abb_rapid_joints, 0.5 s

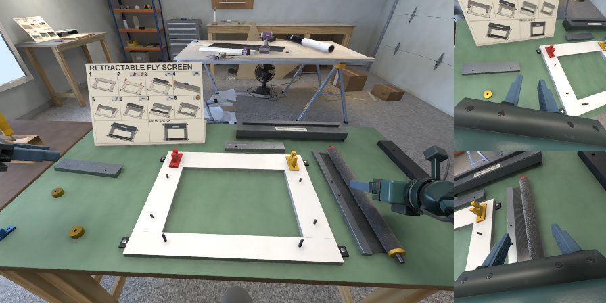R joints -5 65 1 126 -138 57 39, 478 -356 66, 76 6 -64, 0 -100 -9, 79. L joints 77 105 -71 122 -74 45 -11, 424 396 193, 69 -33 -65, -42 -91 2, 30. Torso joints 367. Base. Head 2 38. Camera 116 3 448, 79 3 -61, 4 -100 0
T_ROB_R: MoveAbsJ [-5.2,64.9,1.5,125.8,-137.8,57.1,39.4], vmax, fine, tool0;
T_ROB_R: g_MoveTo 78.6;
T_ROB_L: MoveAbsJ [77.4,105.5,-70.6,121.6,-74.2,45.3,-11.0], vmax, fine, tool0;
T_ROB_L: g_MoveTo 30.4;
Set_torso [366.8];
Set_base [0.0,0.0,0.0];
Set_head [2.3,37.7];

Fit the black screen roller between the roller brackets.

T_ROB_R: MoveAbsJ [-3.7,63.6,-0.8,124.3,-139.2,56.5,38.8], vmax, fine, tool0;
T_ROB_R: g_MoveTo 46.1;
T_ROB_L: MoveAbsJ [77.4,105.4,-70.6,121.5,-74.2,45.3,-10.9], vmax, fine, tool0;
